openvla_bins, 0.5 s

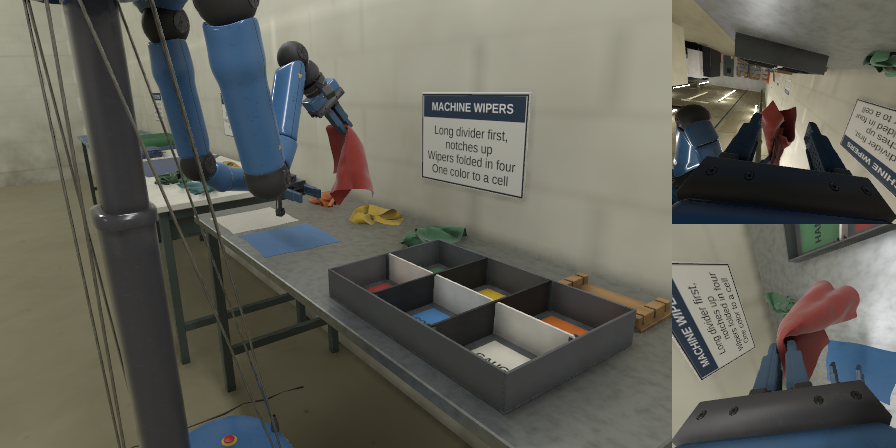R 22 -258 1288, 56 63 54, -64 74 -21, 12. L -84 -87 1485, 66 27 -71, 75 -23 62, 60. Base. Camera 512, -5 -96 -29

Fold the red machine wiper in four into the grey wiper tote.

128 128 128 128 128 128 24 136 134 82 122 64 106 150 128 128 128
